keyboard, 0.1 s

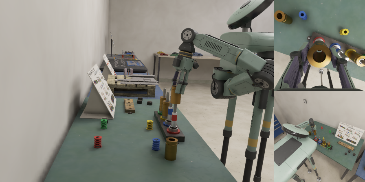R 198 239 1152, -18 98 -8, -41 0 91, 46. Base. Camera 485, 1 22 98, 100 -5 0

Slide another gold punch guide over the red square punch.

> f18 x10
